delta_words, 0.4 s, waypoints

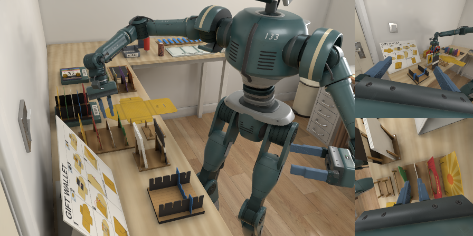R -241 638 1043, 24 94 -26, -93 14 -35, 19. L 304 458 580, -95 7 32, 33 19 93, 110. Base. Camera 773, 2 53 85, 100 -5 0

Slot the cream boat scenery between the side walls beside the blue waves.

R left 12 down 25 away 13 tipaway 1 L right 0 B500500500
